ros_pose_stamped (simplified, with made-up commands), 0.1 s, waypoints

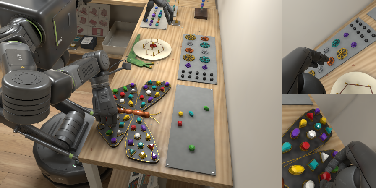R 371 -271 811, 0 0 -100, 49 -87 0, 5, tips 15 32 124, 15 61 125, 7 44 67, -10 41 60, -21 40 54. L 449 231 961, 0 0 -100, -100 0 0, 96, tips 15 12 123, 21 -106 124, 4 -106 125, -13 -107 122, -28 -104 102. Base. Camera 583 -776 1467, -15 71 -69, 98 20 0
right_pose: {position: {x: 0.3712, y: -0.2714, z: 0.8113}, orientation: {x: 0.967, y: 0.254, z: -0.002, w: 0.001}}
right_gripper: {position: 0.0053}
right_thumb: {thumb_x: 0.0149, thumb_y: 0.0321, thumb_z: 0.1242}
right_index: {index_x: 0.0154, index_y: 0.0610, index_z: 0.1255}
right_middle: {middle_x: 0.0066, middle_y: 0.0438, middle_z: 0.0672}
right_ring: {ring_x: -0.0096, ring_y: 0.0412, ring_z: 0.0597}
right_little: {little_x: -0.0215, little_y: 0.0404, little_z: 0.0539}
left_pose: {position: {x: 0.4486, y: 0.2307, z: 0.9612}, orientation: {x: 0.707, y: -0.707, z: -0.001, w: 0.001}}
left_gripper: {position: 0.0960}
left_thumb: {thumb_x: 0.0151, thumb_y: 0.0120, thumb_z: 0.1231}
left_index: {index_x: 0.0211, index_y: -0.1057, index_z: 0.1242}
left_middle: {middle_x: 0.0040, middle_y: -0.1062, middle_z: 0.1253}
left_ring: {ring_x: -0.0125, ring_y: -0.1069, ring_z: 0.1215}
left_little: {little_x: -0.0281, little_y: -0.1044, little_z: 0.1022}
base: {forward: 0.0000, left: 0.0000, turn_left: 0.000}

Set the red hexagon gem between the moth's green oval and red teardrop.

right_pose: {position: {x: 0.3714, y: -0.2714, z: 0.8059}, orientation: {x: 0.968, y: 0.252, z: -0.002, w: 0.001}}
right_gripper: {position: 0.0000}
right_thumb: {thumb_x: 0.0151, thumb_y: 0.0392, thumb_z: 0.1225}
right_index: {index_x: 0.0164, index_y: 0.0541, index_z: 0.1236}
right_middle: {middle_x: 0.0065, middle_y: 0.0437, middle_z: 0.0679}
right_ring: {ring_x: -0.0097, ring_y: 0.0413, ring_z: 0.0597}
right_little: {little_x: -0.0212, little_y: 0.0400, little_z: 0.0545}
left_pose: {position: {x: 0.4486, y: 0.2308, z: 0.9611}, orientation: {x: 0.707, y: -0.707, z: 0.000, w: 0.001}}
base: {forward: -0.0002, left: 0.0002, turn_left: 0.000}
